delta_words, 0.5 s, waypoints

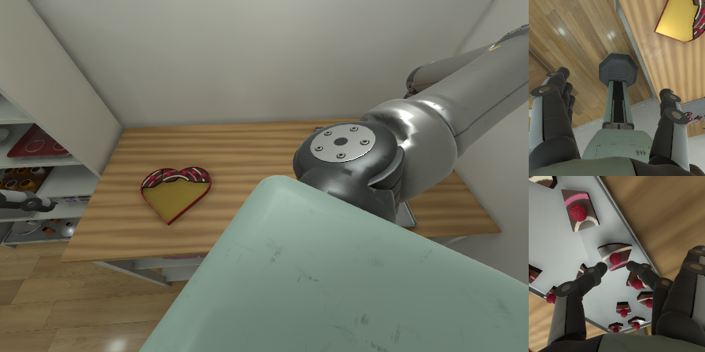R 470 607 545, 0 100 -2, 86 -1 -52, 28, tips 0 -24 145, 23 100 132, 0 22 146, -23 103 129. L -334 239 60, 0 100 0, 50 0 87, 126, tips 0 76 145, 23 -74 147, 0 -74 147, -23 -74 147. Base. Head -60 54. Camera 1464, 0 81 58, 100 0 0

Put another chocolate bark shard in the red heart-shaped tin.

R left 3 down 13 away 2 tipaway 0 close 1t500500500i500504496m500500500r500500500 L right 0 B500500500 E501500
